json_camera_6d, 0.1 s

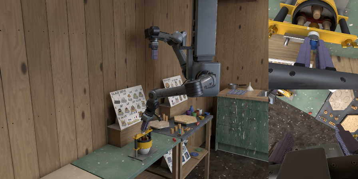R 162 -255 1800, 2 98 18, -4 -18 98, 94. L 69 282 1631, -28 88 38, -60 15 -79, 17. Base. Camera 774, -2 -98 -18
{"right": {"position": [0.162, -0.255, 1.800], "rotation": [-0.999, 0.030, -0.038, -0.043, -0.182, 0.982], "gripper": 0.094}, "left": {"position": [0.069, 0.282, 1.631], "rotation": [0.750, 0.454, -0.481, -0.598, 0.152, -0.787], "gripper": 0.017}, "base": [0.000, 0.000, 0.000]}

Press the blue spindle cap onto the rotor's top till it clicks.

{"right": {"position": [0.162, -0.256, 1.800], "rotation": [-0.999, 0.030, -0.039, -0.043, -0.182, 0.982], "gripper": 0.094}, "left": {"position": [0.069, 0.276, 1.629], "rotation": [0.749, 0.456, -0.481, -0.598, 0.152, -0.787], "gripper": 0.000}, "base": [0.000, 0.000, 0.001]}
